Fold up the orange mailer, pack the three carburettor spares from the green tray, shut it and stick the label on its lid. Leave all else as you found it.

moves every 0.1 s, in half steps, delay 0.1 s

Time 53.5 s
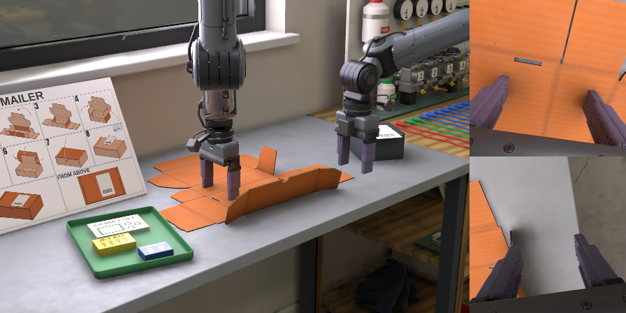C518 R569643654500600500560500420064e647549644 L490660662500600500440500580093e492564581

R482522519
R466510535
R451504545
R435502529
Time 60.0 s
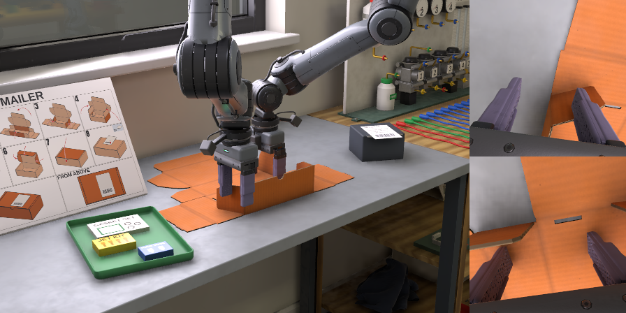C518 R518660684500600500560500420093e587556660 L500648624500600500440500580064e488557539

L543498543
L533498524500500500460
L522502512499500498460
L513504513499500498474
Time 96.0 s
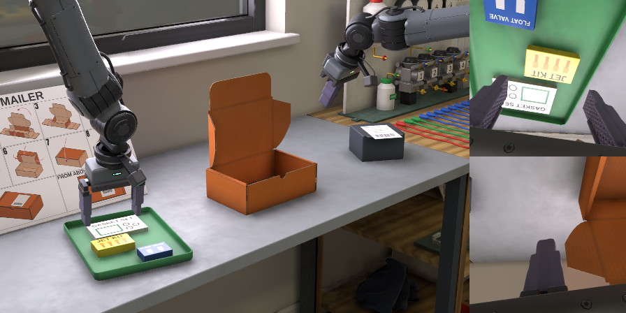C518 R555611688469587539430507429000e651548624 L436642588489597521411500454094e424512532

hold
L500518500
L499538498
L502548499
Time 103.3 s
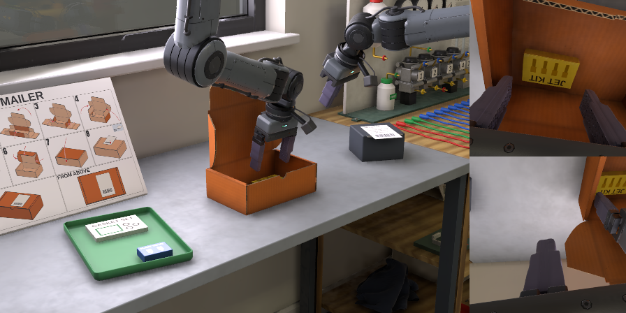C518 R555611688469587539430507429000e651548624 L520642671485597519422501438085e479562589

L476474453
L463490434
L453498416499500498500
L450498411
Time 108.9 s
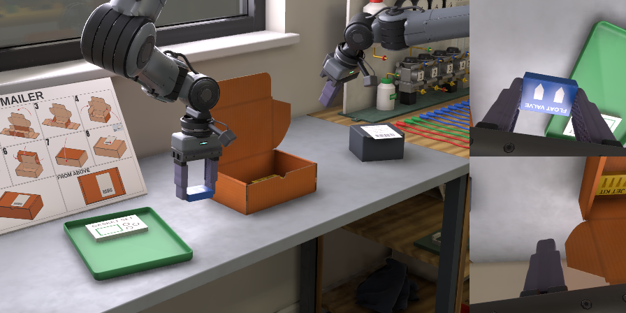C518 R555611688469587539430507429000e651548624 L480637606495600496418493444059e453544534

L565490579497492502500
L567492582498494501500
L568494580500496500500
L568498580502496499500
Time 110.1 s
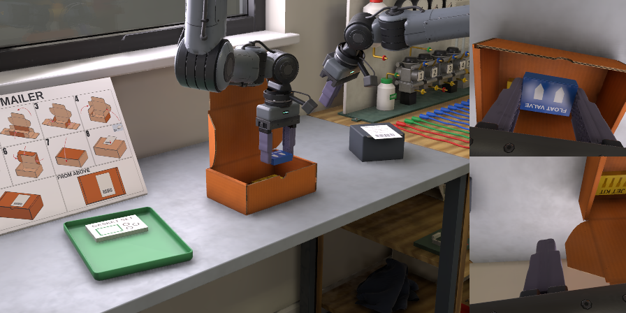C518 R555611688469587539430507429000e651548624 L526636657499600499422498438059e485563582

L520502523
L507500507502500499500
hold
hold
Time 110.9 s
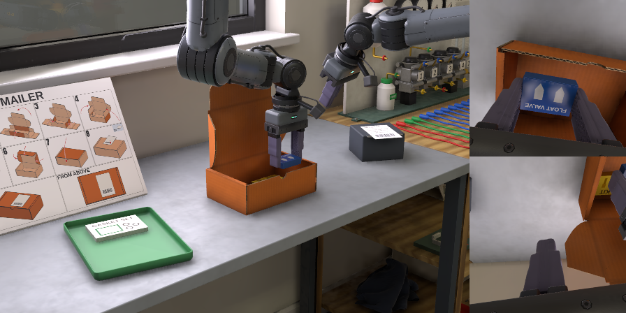C518 R555611688469587539430507429000e651548624 L530642662500600500422500438059e486562590

L500564500e491492533
L500552500500500500507
L498540501
L500530500
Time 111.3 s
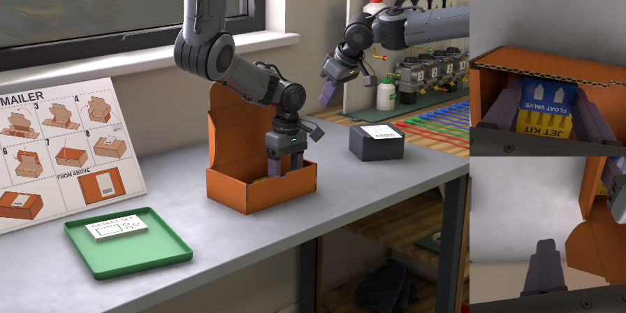C518 R555611688469587539430507429000e651549624 L529656662499600500422499438059e484561597

L500516500
hold
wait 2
L499500498
hold
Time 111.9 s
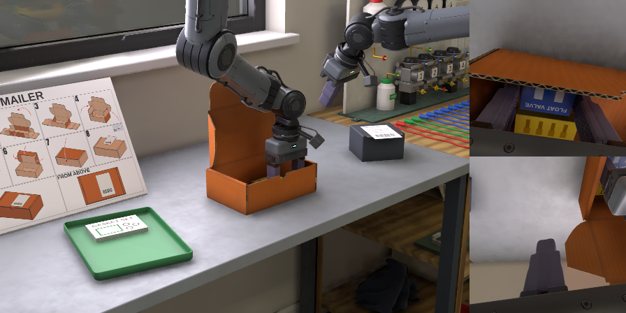C518 R555611688469587539430507429000e651549624 L530659662500600500422500438066e485560599

hold
hold
L500474500
L500446500
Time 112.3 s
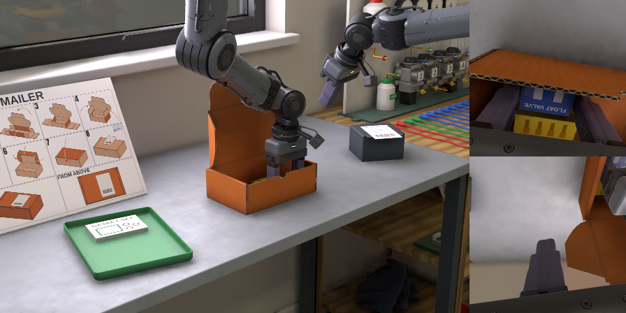C518 R555611688469587539430507429000e651549624 L529658662500600500422500438066e485560598

L500422500
L501412497
L492426491
L479450480501498502504
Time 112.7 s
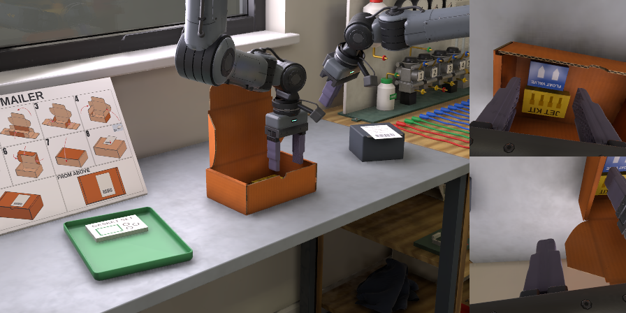C518 R555611688469587539430507429000e651549624 L530641661500600500422500438066e485562591

L461474459505500504500
L444490439507500507500e442500435
L434496426507500507500e424492430
L430496424507500507500e414482430
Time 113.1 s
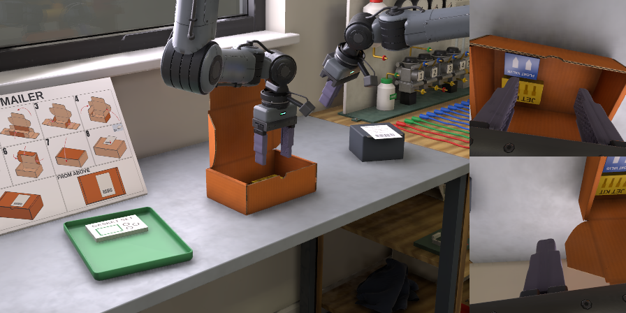C518 R555611688469587539430507429000e651549624 L520635651496600504422500438070e479563579

L428496421507500507500
L429496423509502506500
L425498425507508507500
L420500431504516507500
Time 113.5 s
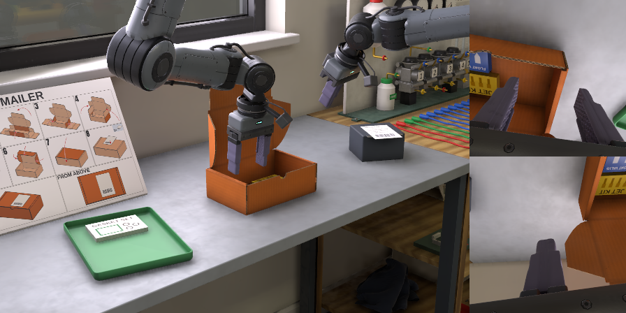C518 R555611688469587539430507429000e651548624 L504634634492599511421500439070e458557564

L417502440503526505500e394428482
L416504446501536504522e402424491
L417506459498544504500
L426508468497548502500
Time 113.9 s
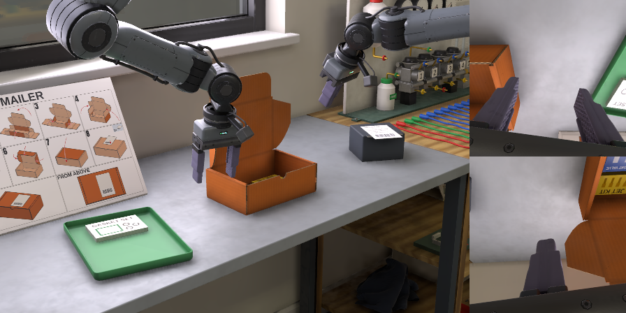C518 R555611688469587539430507429000e651548624 L485635622490598515409497458070e435541560

L431508476494550502500
L434508481493552500500
L437508485493552500500
L437510485492550503500
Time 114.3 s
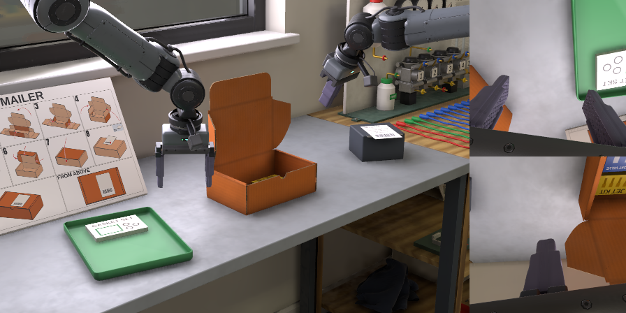C518 R555611688469587539430507429000e651548624 L470637617495599514400496496092e424530558

L438510486492550503500
L438508486493552500500
L437508485493552500500
L435508486494552502500
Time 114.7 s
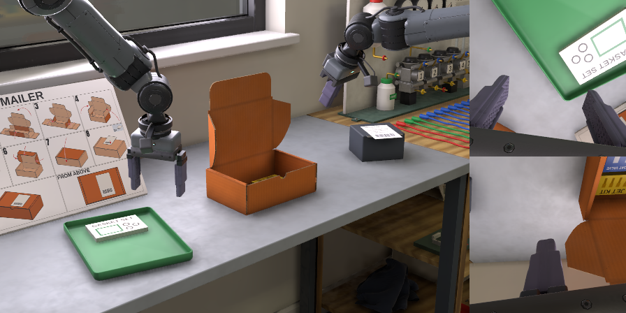C518 R555611688469587539430507429000e651548624 L456639614499600509407496535092e419523558

L438508486494552502500
L438508486494552502500e486480512
L437510485492550503500
L438508486492550503500
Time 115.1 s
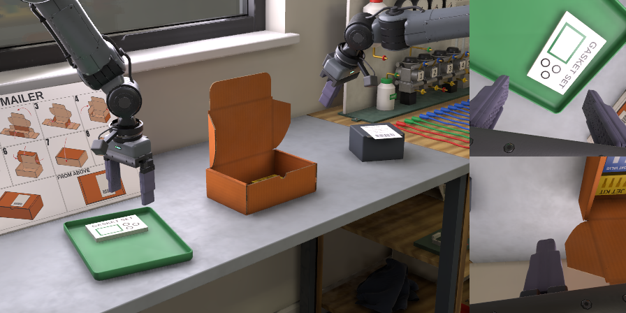C518 R555611688469587539430507429000e651549624 L441641611500600505428497569092e416517559

L445508486494546502500
L452506489496540501500
L471504493496524501500
hold
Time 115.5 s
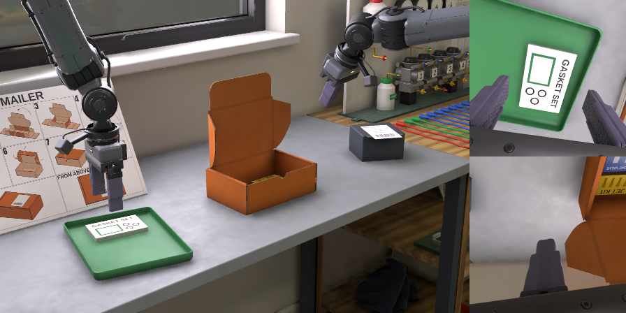C518 R555611688469587539430507429000e651549624 L430642608500600500454500589092e415515561

L503500501500500500500
hold
L500502500502500499497
L502520499504500495500
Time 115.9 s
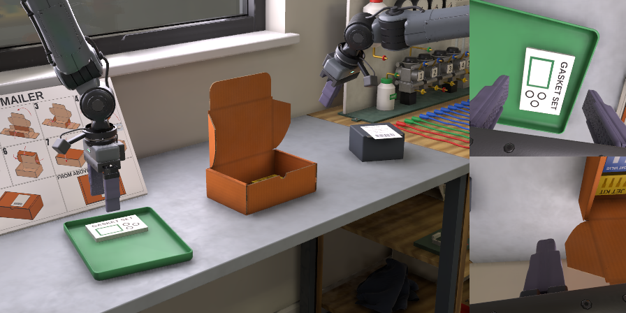C518 R555611688469587539430507429000e651549624 L430642608500600500455500589092e415515561

L502538496507500488500
L503548498507500486500
L502550499507500488500
L502546499504500492500
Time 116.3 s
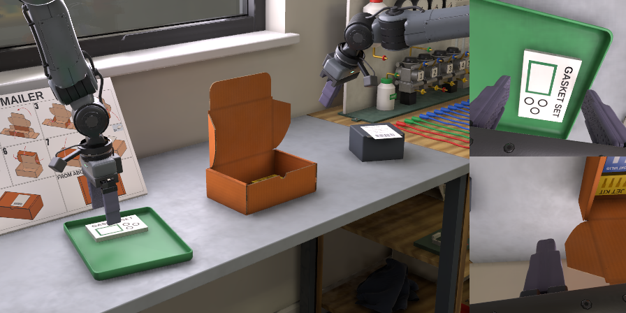C518 R555611688469587539430507429000e651549624 L430651608509600504455500589089e416519562

L502538499502500496497
L499522503
L499508503500500500497
L498502501
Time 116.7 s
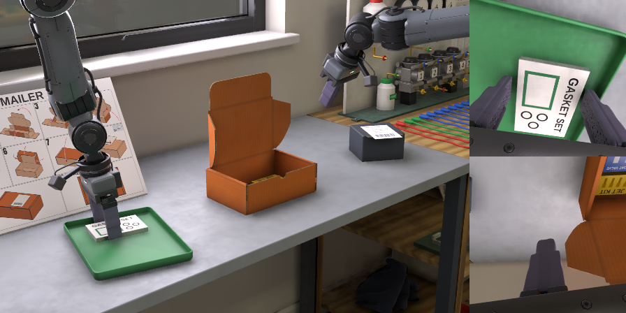C518 R555611688469587539430507429000e651549624 L430658608511599506455500589083e419524564

L498502501501500502497
hold
L500500500500500500497
L500500500
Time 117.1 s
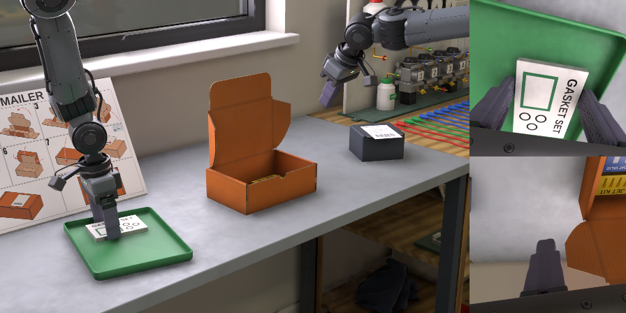C518 R555611688469587539430507429000e651549624 L430658608511599506455499589077e419524565

L500500500500498500497
hold
L500500500498500501497
hold
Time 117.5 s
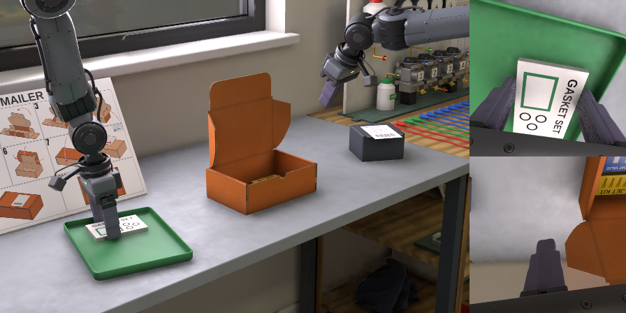C518 R555611688469587539430507429000e651549624 L430658608511599506454500589075e419525565

hold
L500476500
L502448499
L506434501500492500500
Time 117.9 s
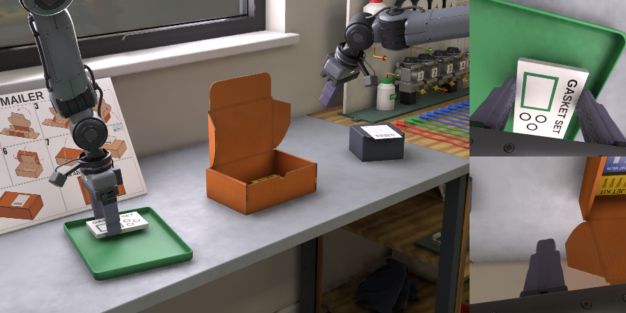C518 R555611688469587539430507429000e651549624 L430654608510599505454500589075e419523564

L519436504502484499500
L538450510502470499500
L552470513502456499500
L561484515503450498500
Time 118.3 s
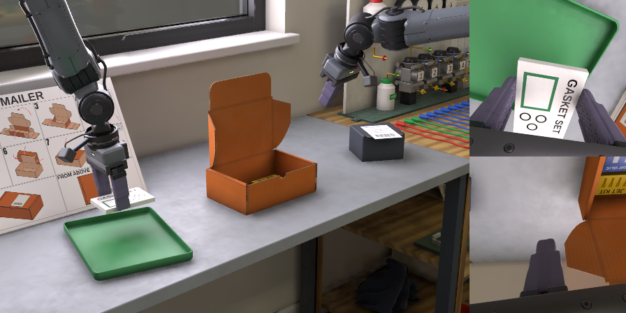C518 R555611688469587539430507429000e651549624 L436642609509599508439499580075e415515558

L562490514504450499500e505508497
L562492514503450501500
L563492515503448498500
L563492515503448498500
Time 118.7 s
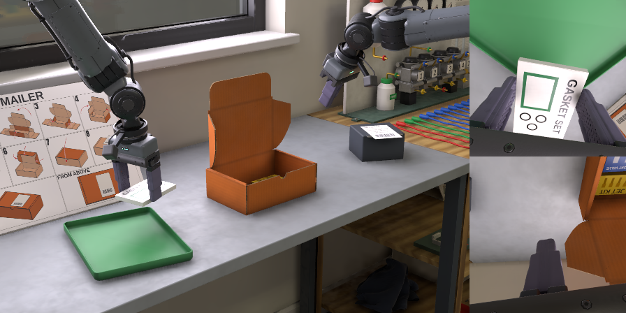C518 R555611688469587539430507429000e651549624 L450639612506599514414498551075e416516556

L561492515502450499500
L562490516503450501500
L562490514504448499500
L562492514503448498500
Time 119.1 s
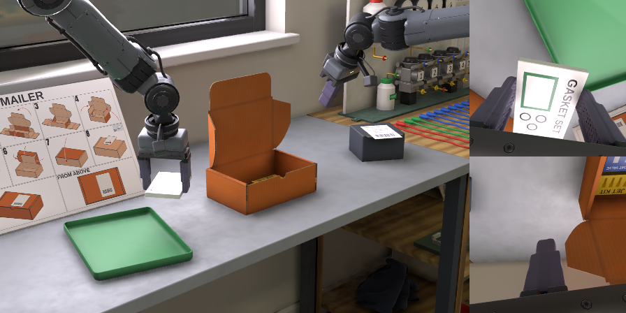C518 R555611688469587539430507429000e651549624 L464637616500599517401498513075e420522556

L561492515502450499500
L563492515503450501500
L563492515503448501500
L564492517502450499500e543548510
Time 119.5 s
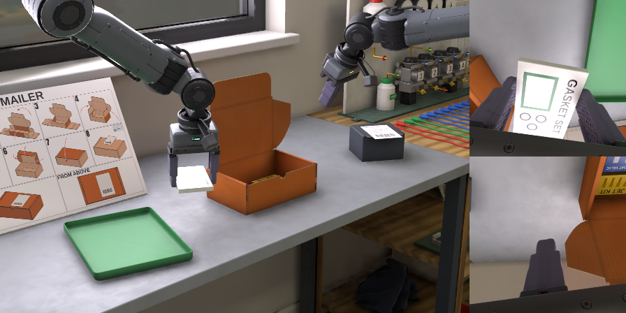C518 R555611688469587539430507429000e651549624 L478636618494598518403498474075e426531556

L569492524501452497500
L579496536497458495500
L586500546490466492500
L584500557485480488500
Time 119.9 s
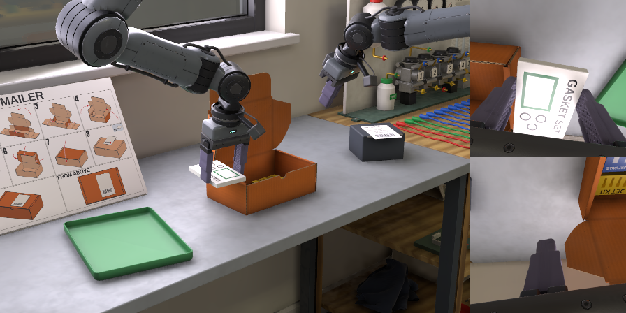C518 R555612688469587539430507429000e651548624 L494634625491599513418500443075e439544558

L574504564484492487500
L555506574
L536506582501500502500
L516504574507500507500
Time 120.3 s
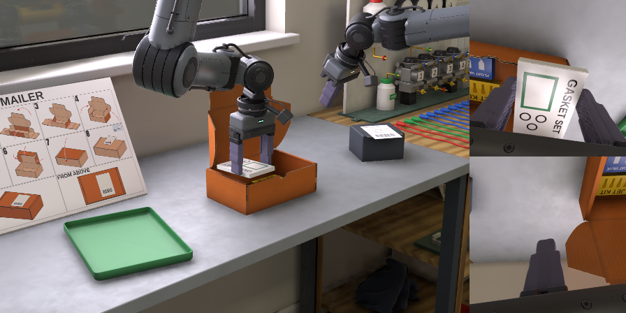C518 R556611688469587539430507429000e651548624 L509635639497600504422500437075e468560563

L505504557510500508500e475496563
L500502532
hold
hold
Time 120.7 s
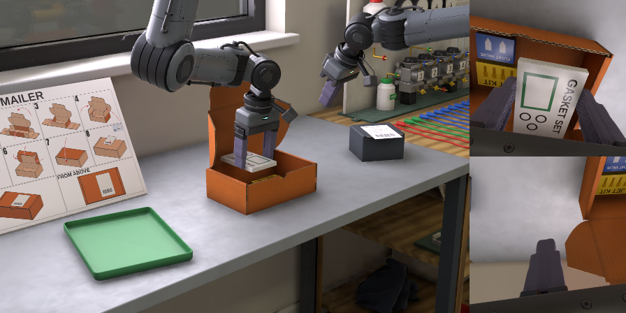C518 R555611688469587539430507429000e651548624 L510636650492599509422500437075e467560576

L500500500
hold
hold
L501518502
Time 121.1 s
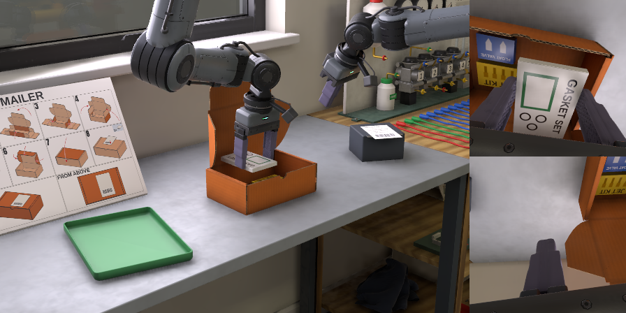C518 R555611688469587539430507429000e651548624 L510636650493599509422500437075e467560576

L501538502501502502500
L501556502
L500568500
L500564500
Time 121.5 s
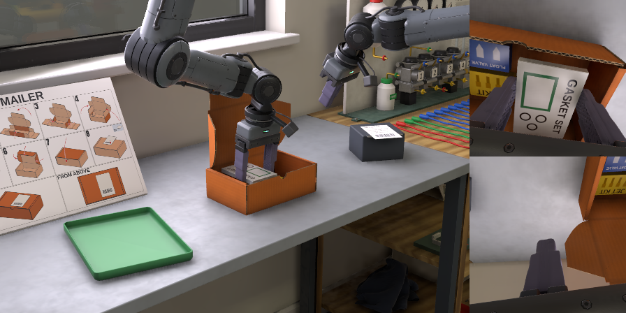C518 R555611688469587539430507429000e651548624 L510646650492599509422499438075e464559580

L500552500499500498509
L500540500
L500530500502500499500
L502516499
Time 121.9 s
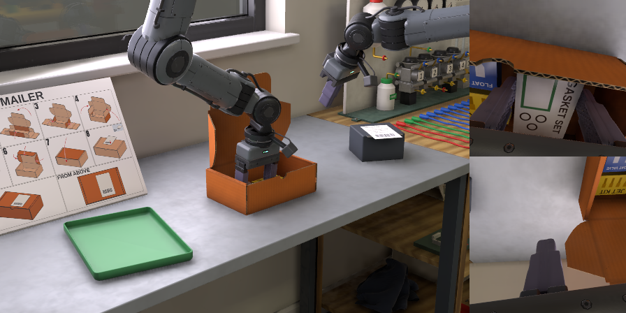C518 R555611688469587539430507429000e651548624 L510657650493599509422500438081e464559585

L499506498
L500500500e497498507
hold
hold
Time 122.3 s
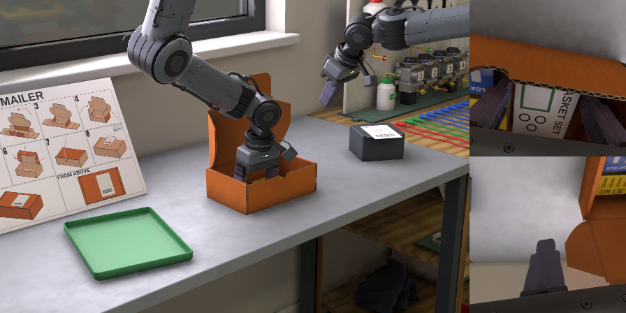C518 R555611688469587539430507429000e651548624 L510658650493599510422500438084e464559586

hold
L500476500
L500450500
L500428500
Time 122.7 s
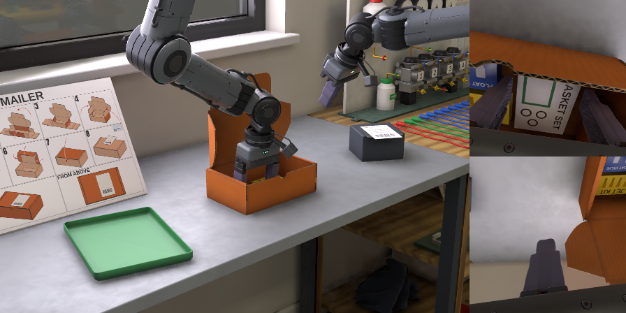C518 R555611688469587539430507429000e651548624 L510654650493599510422500438084e464559586

R497498499 L501418497
R483486499498502501500 L492428496502500503500
R466470499495504503500 L483448490504500507460
R444452499491506504500 L467472479511500509460
